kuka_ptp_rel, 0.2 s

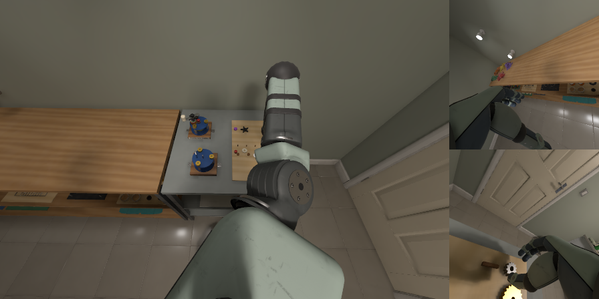R joints 125 59 -36 110 30 -9 108, 52 -535 45, 0 0 -100, -100 -9 0, 32, tips 13 17 104, 20 62 105, 5 61 105, -8 34 56. L joints 151 49 52 106 67 -10 -37, 511 276 422, 0 0 -100, -100 0 0, 81, tips 13 10 103, 18 -89 104, 3 -89 105, -11 -90 102. Torso joints 811. Base. Head -54 55. Camera 95 -60 734, 33 -46 -82, -81 -59 0

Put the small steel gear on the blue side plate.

R: PTP_REL {A1 0.00, A2 -0.10, A3 0.15, A4 0.09, A5 0.10, A6 -0.03, A7 0.13}
R: GRIP(32.0)
